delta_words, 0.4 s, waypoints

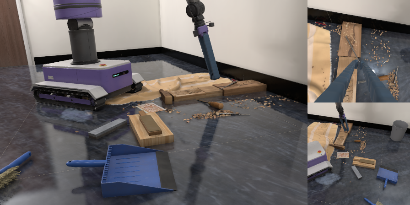R 357 337 1606, 27 96 -7, 17 -12 -98, 11. Camera 472, -2 29 96, 100 6 0

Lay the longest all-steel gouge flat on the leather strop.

R right 54 away 46 ccw 9 tipright 2
